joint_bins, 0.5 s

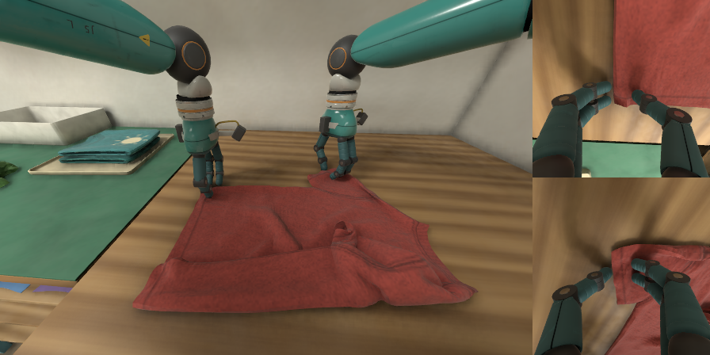R joints 81 39 -81 56 91 -79 -167, 565 -210 18, -8 -3 -100, -93 -36 9, 26, tips 0 -21 145, 12 22 147, -12 22 147. L joints 85 32 -84 69 -91 75 -131, 521 81 21, -4 0 -100, -99 10 4, 28, tips 0 23 145, 12 -22 146, -12 -22 147. Torso joints 483. Base. Head -6 34. Camera 196 -9 256, 82 -8 -57, -10 -100 0

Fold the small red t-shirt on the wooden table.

128 126 128 124 128 128 124 59 128 127 128 128 128 128 128 128 128 127 127 128 126 127 127 127 57 128 128 128 128 128 128 128 128 128 127 128 128 128 128 128
